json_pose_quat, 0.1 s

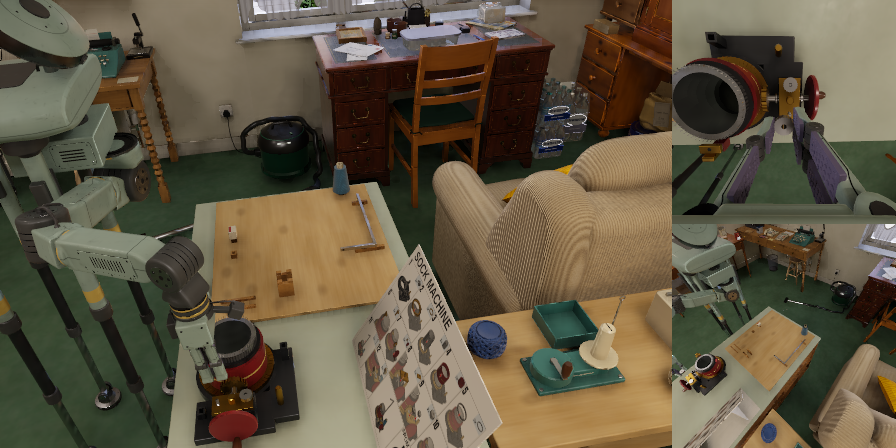R 457 -579 170, 6 -4 -100, -2 -100 4, 23. Base. Camera 617 -1242 942, 10 80 -59, 98 -17 -5
{"arm": {"position": [0.457, -0.579, 0.170], "rotation": [0.019, 0.999, -0.009, 0.031], "gripper": 0.023}, "base": [0.000, 0.000, 0.000]}

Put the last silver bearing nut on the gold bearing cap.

{"arm": {"position": [0.450, -0.591, 0.136], "rotation": [0.003, 1.000, -0.009, 0.007], "gripper": 0.000}}
